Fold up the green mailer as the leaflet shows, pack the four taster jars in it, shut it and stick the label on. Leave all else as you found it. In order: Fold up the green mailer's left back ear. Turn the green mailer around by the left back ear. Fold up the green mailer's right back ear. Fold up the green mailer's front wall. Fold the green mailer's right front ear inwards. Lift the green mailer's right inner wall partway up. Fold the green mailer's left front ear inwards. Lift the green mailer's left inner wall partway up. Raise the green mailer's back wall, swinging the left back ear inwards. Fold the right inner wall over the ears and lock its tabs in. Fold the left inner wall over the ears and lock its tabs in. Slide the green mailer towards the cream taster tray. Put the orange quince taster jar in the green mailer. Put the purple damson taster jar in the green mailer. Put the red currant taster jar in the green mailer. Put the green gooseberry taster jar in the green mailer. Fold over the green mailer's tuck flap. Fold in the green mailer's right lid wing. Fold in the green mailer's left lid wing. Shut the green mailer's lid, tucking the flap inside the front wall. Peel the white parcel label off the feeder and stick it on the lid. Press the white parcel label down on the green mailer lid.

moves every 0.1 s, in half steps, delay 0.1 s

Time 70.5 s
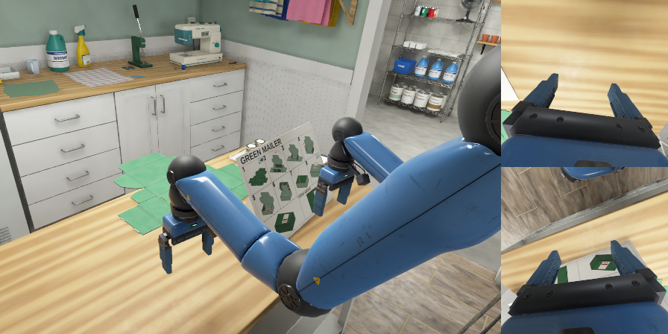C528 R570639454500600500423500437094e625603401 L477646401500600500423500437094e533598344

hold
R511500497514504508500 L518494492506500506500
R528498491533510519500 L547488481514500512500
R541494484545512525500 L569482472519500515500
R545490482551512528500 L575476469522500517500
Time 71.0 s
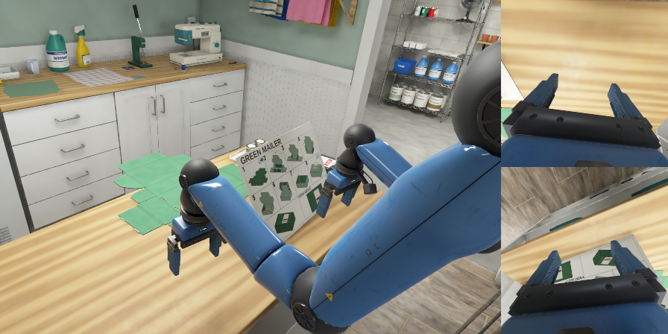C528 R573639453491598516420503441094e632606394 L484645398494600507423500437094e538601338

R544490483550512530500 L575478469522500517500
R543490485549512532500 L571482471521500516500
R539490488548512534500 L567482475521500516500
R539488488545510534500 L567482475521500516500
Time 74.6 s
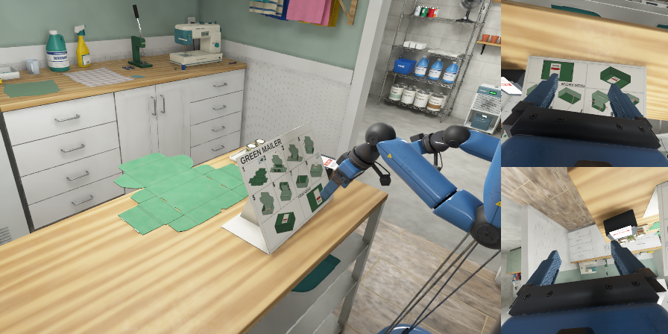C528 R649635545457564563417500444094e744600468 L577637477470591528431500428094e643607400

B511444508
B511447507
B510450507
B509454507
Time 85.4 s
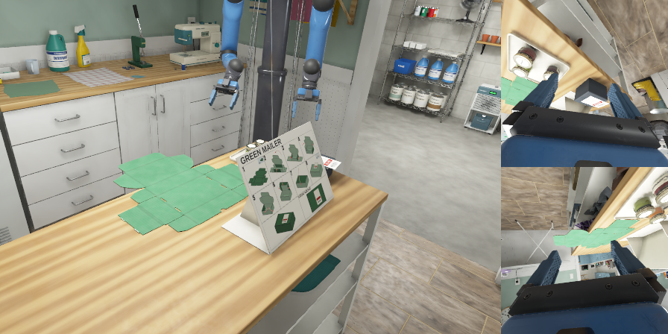C528 R477635639478564427596500472094e476600762 L575637626497591459600500492094e592607723

B504449582
B504449582
B504449581
B504450580
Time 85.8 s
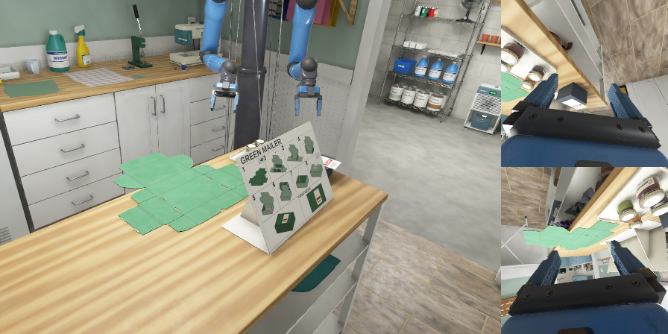C528 R481635626498564423600500497094e450600745 L579637639507591460598500518094e571607737

B503451579
B503453577
B503454573
B503456570
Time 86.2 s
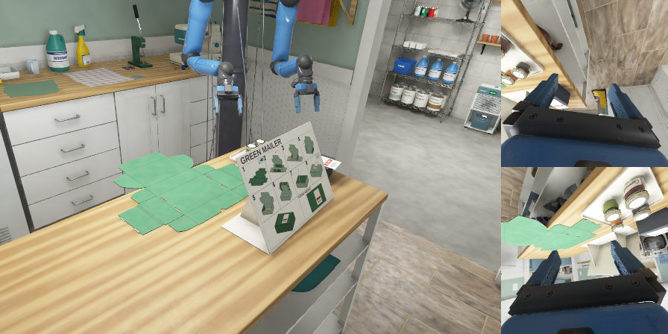C528 R489635615516564425598500521094e429600723 L581637651517591463591500541094e549607745

B503459566
B502462562
B502464557
B502468552
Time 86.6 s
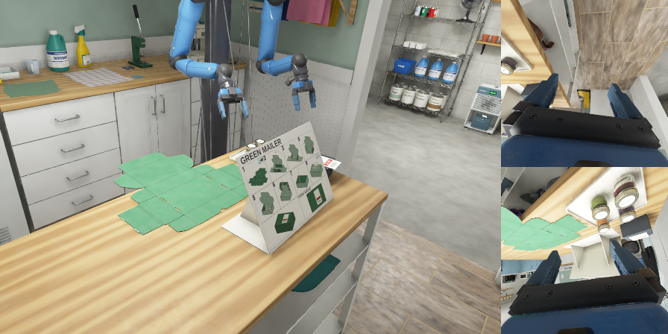C528 R497636608531564430591500541094e417600701 L579637661524591467581500559094e529607747

B501471547
B500475541
B500478535
B501482529
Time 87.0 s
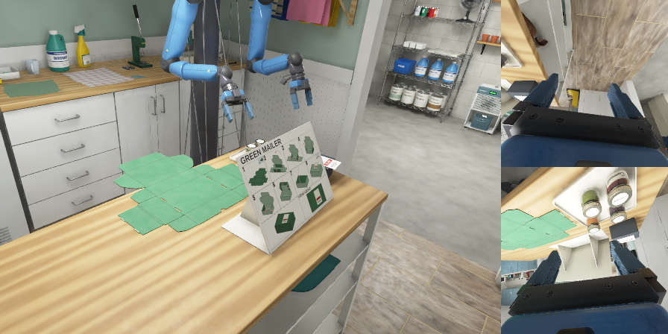C528 R503636604540564435585500553094e410600683 L578637668528591471572500569094e515607746

B501486522
B500491515
B500495508
hold
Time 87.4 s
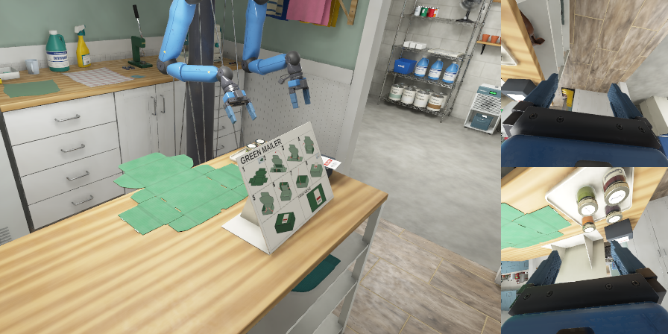C528 R506636602544564438581500558094e409600675 L576637671530591473568500574094e508607745

B500497500
B499493500
B500487500
B500483500
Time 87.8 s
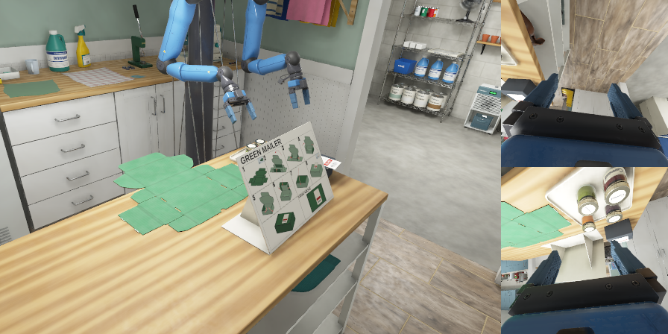C528 R505635601544564437581501558094e407600673 L576638671530591472567500574094e507607744

B500479500
B500475500
B500471501
B500468501
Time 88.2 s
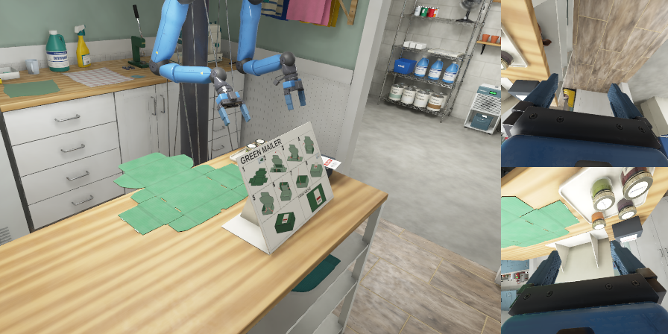C528 R498635593544564438581500558094e401600667 L568637663530591473567500574094e501607737

B500464500
B500461500
B500458501
B500455501
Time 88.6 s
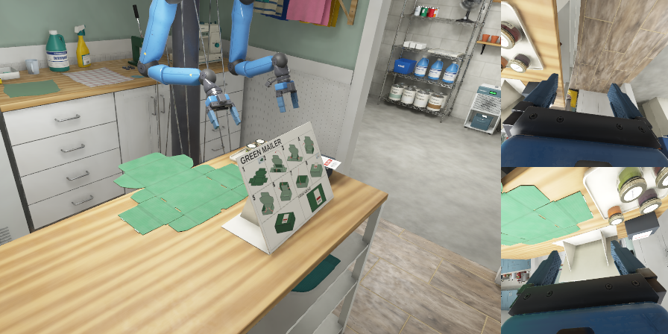C528 R487635582544564438581500558094e391600655 L558638651530591473567500574094e490607725

B499452500
B499449500
B500448500
B500446501
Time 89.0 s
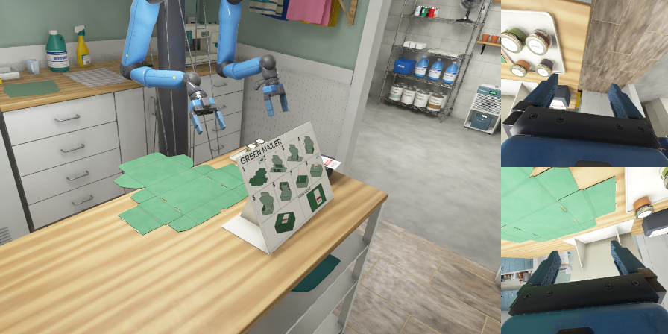C528 R472635566545564438581500558094e376600639 L543638635530591473567500574094e475607710

B500444501
B500442501
B500442500
B500442500
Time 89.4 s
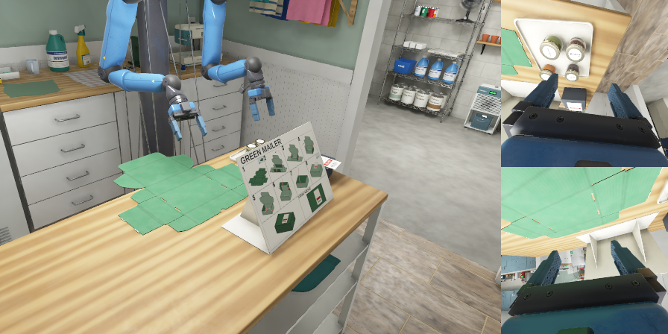C528 R456635547545564438581500559094e360600621 L526638617530591473567500574094e459607692

B500442500
B499441501
B499441501
B500442501
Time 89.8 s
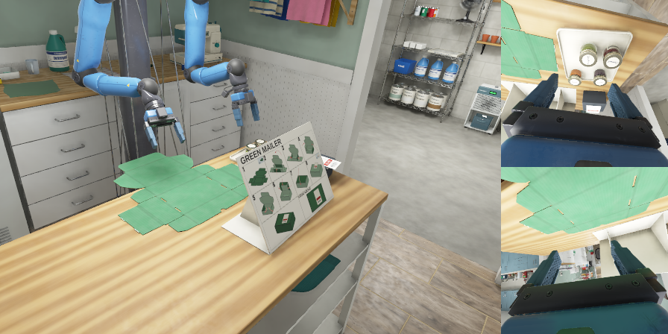C528 R438636528545564438581500559094e342600601 L508638598530591473567500574094e441607672

B500444500
B500445500
B500446500
B500448501
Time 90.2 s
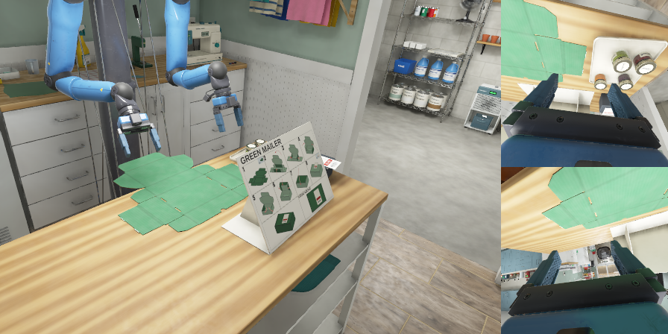C528 R421636509545564438581500559094e325600583 L491637579530591473567500574094e424607654

B500451501
B500453501
B500456500
B499458500
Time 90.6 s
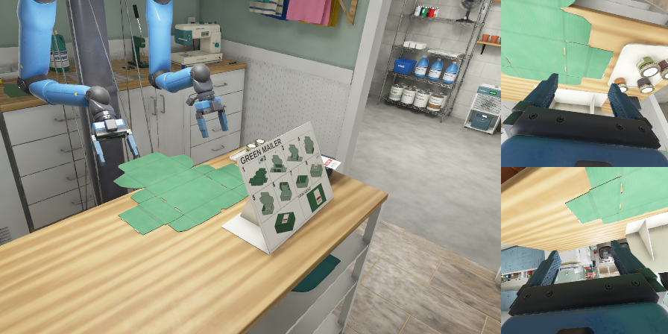C528 R407636493545564438581500559094e310600566 L476637563530591473567500575094e409607637

B499462500
B500465501
B500469500
B500473500
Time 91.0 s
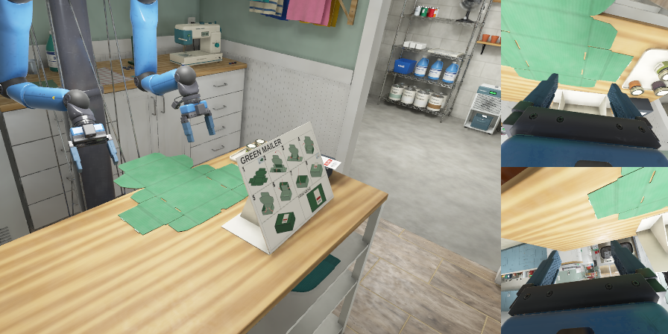C528 R396635481545564438581500559094e298600553 L465637551531591473567500575094e397607625

B500477500
B500481501
B500485500
B500489500
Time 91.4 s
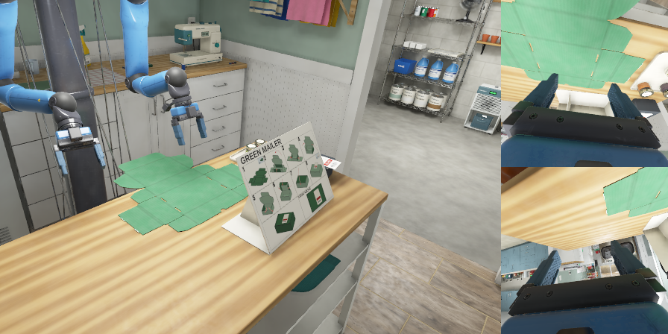C528 R389636473545564438581500559094e291600545 L459637544531591473567500575094e390607617

B500493500
hold
hold
R506502506503500504500 L502502501502504501500
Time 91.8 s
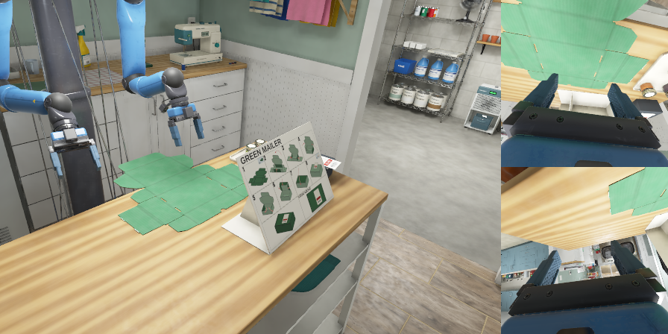C528 R387636471545564438581500559094e289600543 L457637542531591473567500575094e387607614

R530520528518494517500 L504516500517528503500
R553540553535488531500 L507532495530554503500
R566548562543484538500 L508538491535566508500
R568548566546482537500 L508540491534568510500
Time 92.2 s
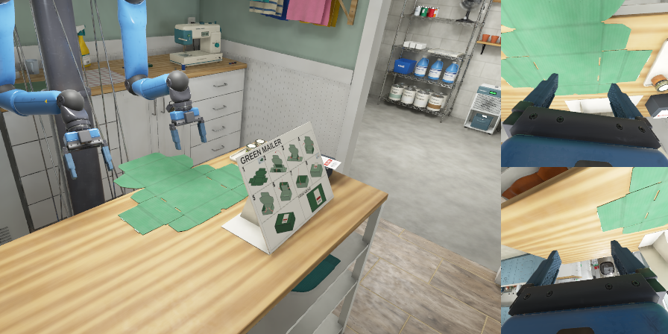C528 R395641480537580453577502564094e297603537 L458642542522596480585492553094e391607610

R567544569547482535500 L507538495530570512500
R562542569547482535500 L508536498526568515500
R559546567541484530500 L509540496522562514500
R559552563533486523500 L512550491516552512500
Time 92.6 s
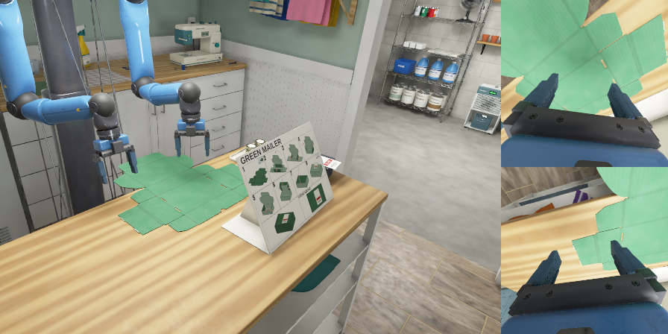C528 R410651494517598487568498574094e322607527 L460651540505600495600495502094e401607600

R562570558520492513500 L522570480509530508500
R558578551 L530582475
R535552531 L520554484
R510516510501500498500 L507516495498500499500
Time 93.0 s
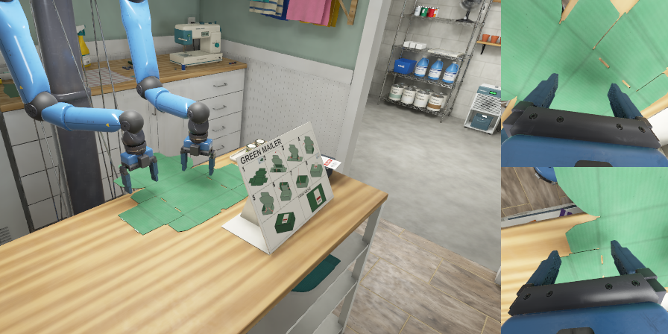C528 R422666506508600499564496577094e338606523 L465666536499600501598501482094e408605593

hold
hold
R498500499
hold
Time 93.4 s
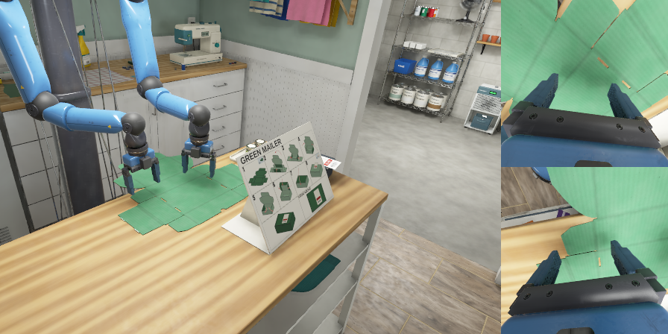C528 R422667507509600500564495576094e339606523 L465667536500600500598500482094e409605592

R500510500502500501500 L498512499500500500494
R496528503504500505500 L495532502
R496536503505500507500 L494542503
R499530502505500507500 L496538503
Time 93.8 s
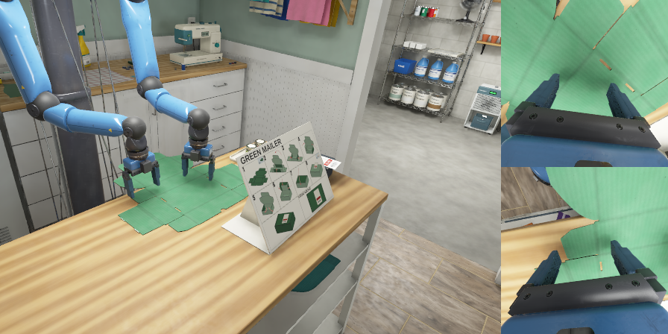C528 R422671507506600502564495576094e340605523 L465672536500600500598501482088e409605592

R502522501504500505500 L500528500
R502518501 L500520500
R506512501 L499518502
R511506504 L499522502500500500500
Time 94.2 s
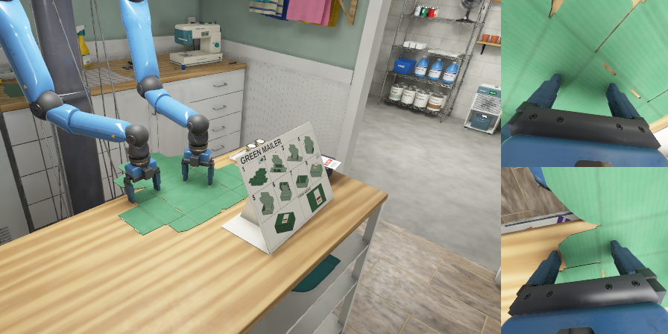C528 R422676507503600504565495576094e343605522 L465676536500600500598500482088e409605592

R514506508
R514506508 L497524501
R512504507502500497500
R510500506
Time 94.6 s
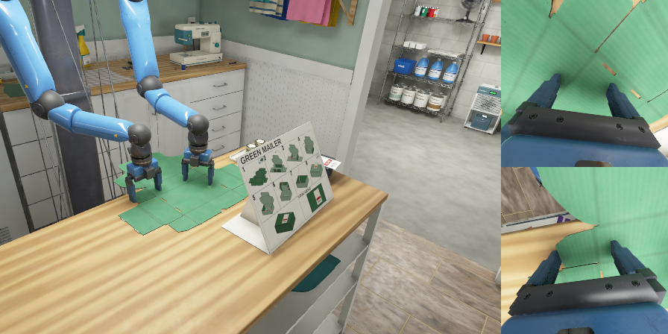C528 R423676508502600502565497576094e345604522 L465676536500600500598500482088e410604592

R510496506499500490500
R510492506494500485500
R510486506491500483500
R512482507489500482500
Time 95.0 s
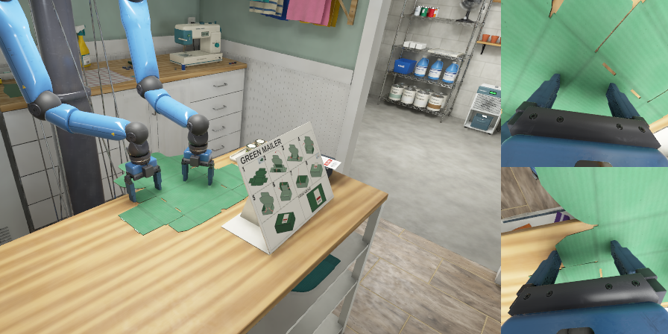C528 R423675508508600498565496576094e342605523 L465676536500600500598500482088e409605592

R512480507490502481500
R515476511493502480500
R515470513498500483492
R518464517506500485500
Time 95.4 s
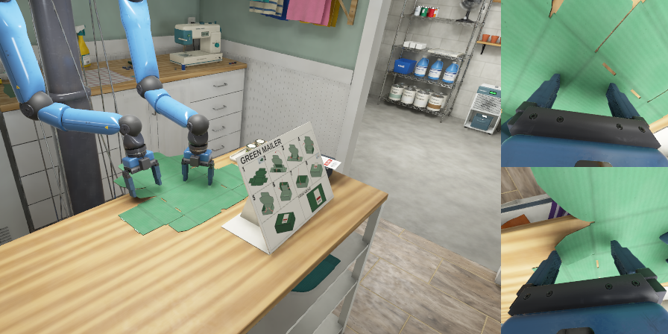C528 R423670509520597490565495576094e334606525 L465676536500600500598500482088e410605592

R521464519514500487472
R524468523519500487500
R524476523523498488463
R524490523525498489500
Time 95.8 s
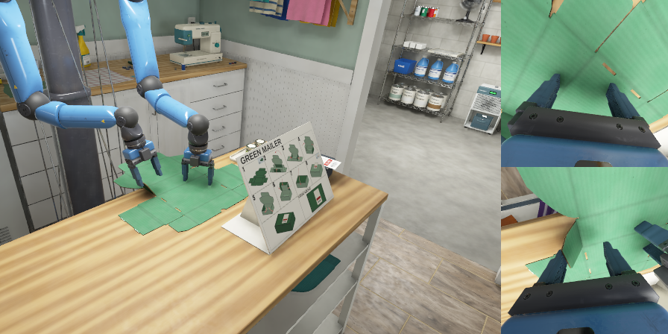C528 R427662513529596499563482575061e331607525 L465676536500600500598500482088e410605592

R525502521524498490476
R526512524522498489500
R527520525521498491496
R528526527519498495500
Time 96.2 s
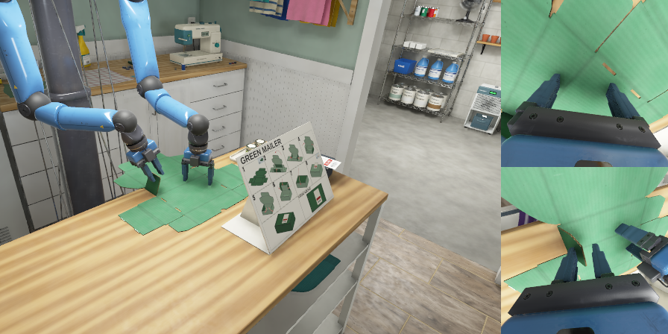C528 R432663518536592515560464571029e332607525 L465676536500600500598500482088e409605592

R527530525514496499500
R523536520511496501500
R513516510503498502505
R500480496493502501500
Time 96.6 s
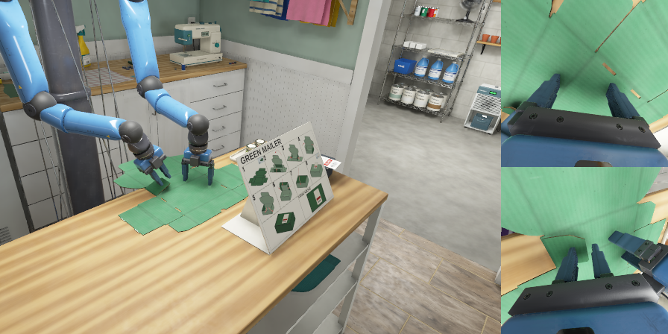C528 R436670523536590525558457569029e337606524 L465676536500600500598500482088e409605592

R484468480480504507509
R464484462471500523500
R458506449472498537500 L497516501
R463526447482496548491 L497502501
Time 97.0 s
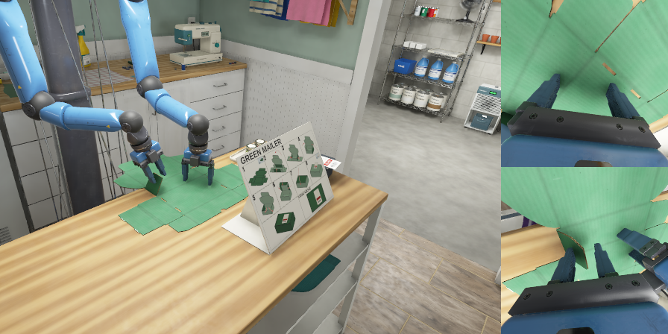C528 R430665518526596510562475574038e336606525 L465676536500600500598500482088e410605592

R471528461493496542462 L497476501
R486512483497498521500 L500444500
R495500497 L499442502
L496470503
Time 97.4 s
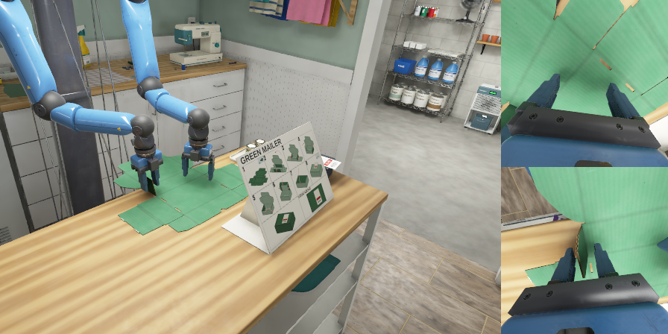C528 R426669511503600504564494576031e345604523 L465669536500600500598500482088e408605593

hold
hold
hold
hold
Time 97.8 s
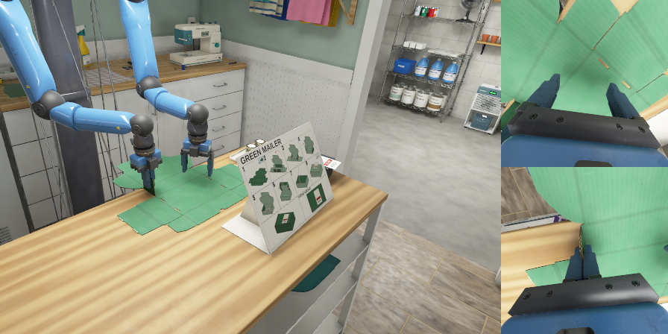C528 R425669511504600504564494576007e345604523 L464666536500600500598500482088e408605593

hold
hold
R496502486500490500500 L495484497498504499506
R492502470500480500500 L492468493497508501500
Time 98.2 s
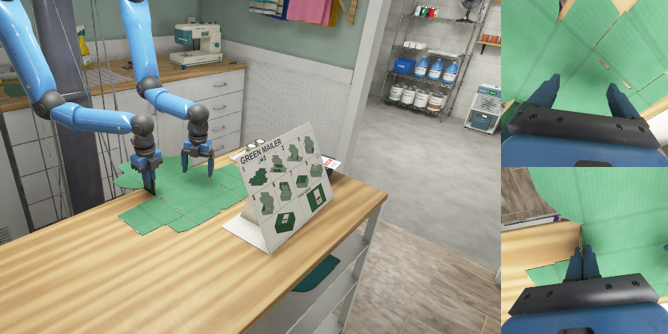C528 R426669511504600504564494577007e345604523 L464666536500600500598500482088e408605593

R491502451499468502500 L491462491495508502500
R491502438499456502500 L491462491495508502500
R493502434500450500500 L491462492497510501500
R494502437500450500500 L491462491496510500500
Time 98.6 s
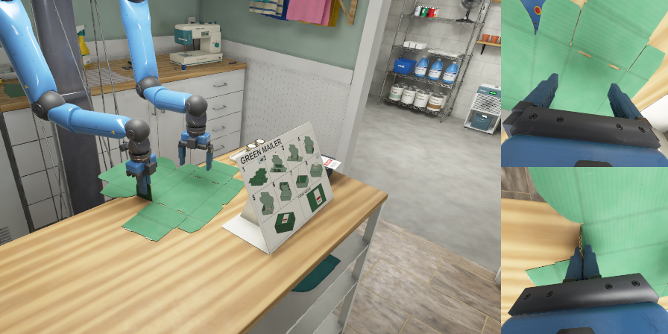C528 R424669500502600505539494592007e346604520 L462658534499600496597500475094e407605594

R498502442497450501500 L490464490496510500500
R502502444497450501500 L487466490495512502500
R506502448500450500500 L485468487493516501500
R508502454500450500500 L484474484491520500500
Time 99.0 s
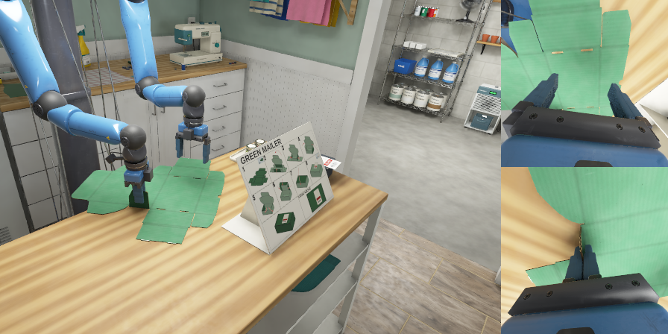C528 R424669487500600506501494600007e350602515 L460649532499600492594498467094e407605594

R510502458498448499500 L483482481488522500500
R514502462498448499500 L480492482488524500500
R519502467500448500500 L480498482488524498500
R520502472500448500500 L485498482488522498500
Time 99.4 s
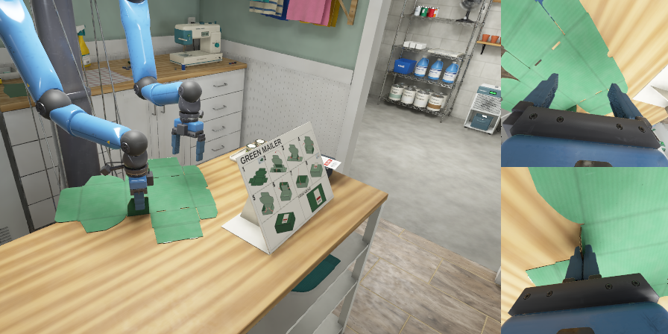C528 R427669478498600505462494592007e356599510 L455646528497599484587494451094e405606595

R523502479498446499500 L490500490493514501500
R528502483498446499500
R532502488500446500500 L501500498500500500500
R533502494500444500500
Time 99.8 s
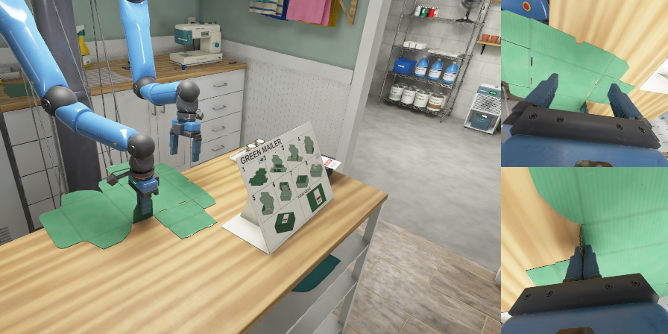C528 R432669474496600504427494569007e363595507 L453646527496598480582491444094e404606596

R535502499498444499500
R535502503498444499500 L500502500
R536502506500444500500
R535502511500444500500
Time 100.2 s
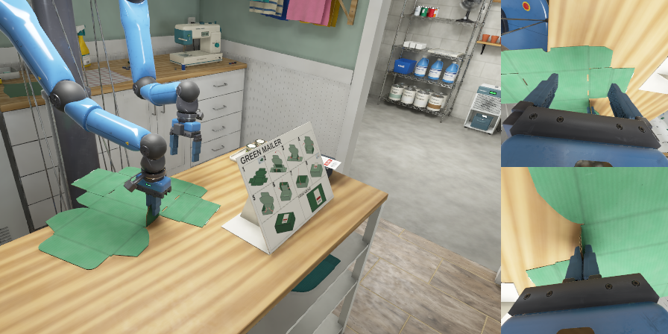C528 R439669474495600502405494531007e371589504 L454646526497598480582491444094e404606596

R533502514500444500500
R531502515500444500500
R524502518500444500500
R519502520501444498500
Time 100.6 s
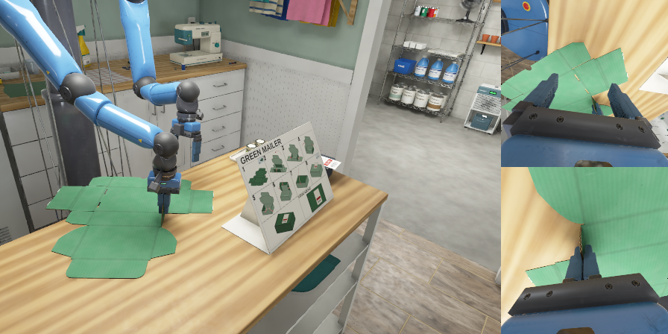C528 R446669477494600499401494488007e379583504 L454646527497598480582491444094e404606596

R513502519501444498500
R505502519500444500500
R497502517500446500500
R492502514500448500500
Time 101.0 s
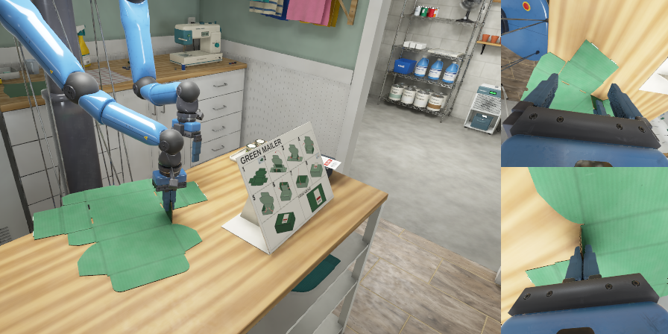C528 R449669481495600497416494447007e381583507 L454646527497598480582491444094e404606596

R491502511501458498500
R492502507501472498500
R494502503500486500500
hold
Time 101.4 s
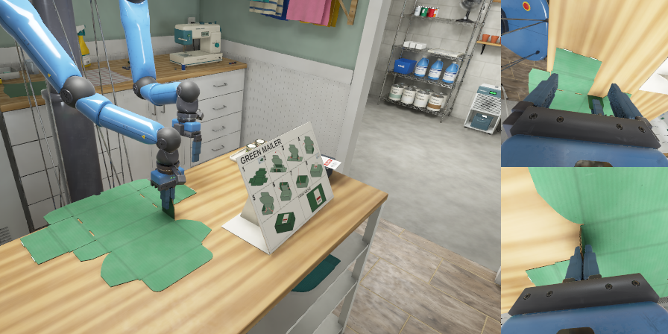C528 R447669483496600496434494425007e377587509 L454646527497598480582491444094e404606596

hold
R500500500500500500500
hold
hold
hold
R500500500500500500520
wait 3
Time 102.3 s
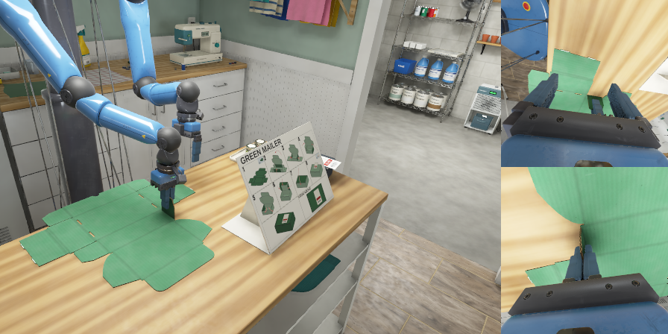C528 R447669483496600495434494425007e376587509 L454646526497598480582491444094e404606596

hold
hold
R501496498
R497460496500502500500
